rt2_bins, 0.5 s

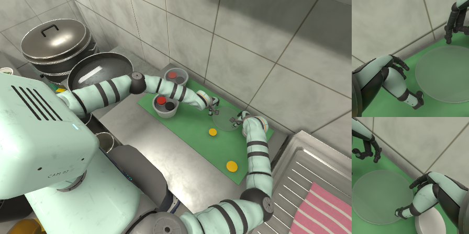R 623 -178 52, -5 28 -96, 98 18 0, 39, tips 13 3 105, 13 74 106, 5 37 62. L 609 -52 42, 5 -25 -97, -98 -17 0, 39, tips 13 -4 97, 13 -75 98, 5 -37 63. Base. Camera 129 -221 803, 35 34 -87, 66 -75 -3

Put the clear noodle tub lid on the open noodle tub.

0 138 106 121 125 129 129 130 128 128 128 128 128 128 128 128 128 128 128 128 128 128 128 130 128 128 128 128 128 128 128 128 128 128 128 128
